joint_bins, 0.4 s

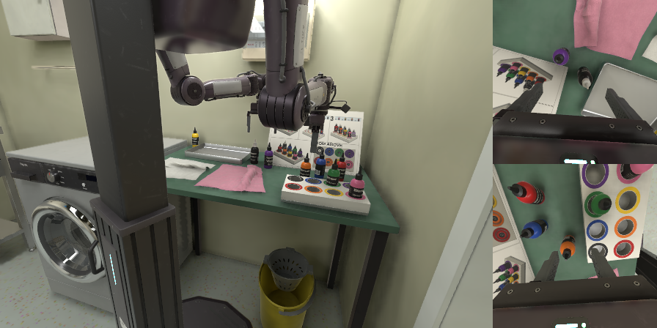R joints 7 -2 -10 93 -8 -101 86, 481 -142 149, 0 -1 -100, -93 -37 0, 56. L joints 19 -5 -6 81 -12 -100 55, 541 138 165, 0 0 -100, -58 82 0, 110. Torso joints 926. Base. Camera -282 -457 343, 73 60 -32, 65 -76 4

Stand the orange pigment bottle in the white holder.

136 126 118 117 132 130 135 130 128 128 128 128 128 128 128 255 128 128 128 128
